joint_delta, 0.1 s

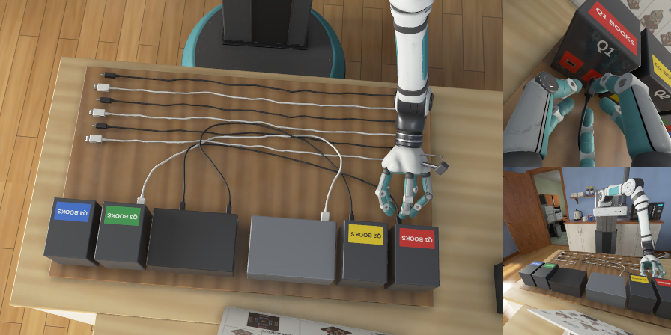R joints -39 80 77 52 -44 87, 705 349 62, 87 0 -50, -15 -95 -26, 35, tips 0 -25 146, 24 -8 146, 15 21 147, -15 21 146, -25 -9 146. Torso joints 852. Base. Camera 1075 31 1412, -31 -2 -95, -7 100 0

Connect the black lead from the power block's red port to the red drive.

R500505496500499501501t500500500i500500500m500500500r499500500l500500500 B500500500
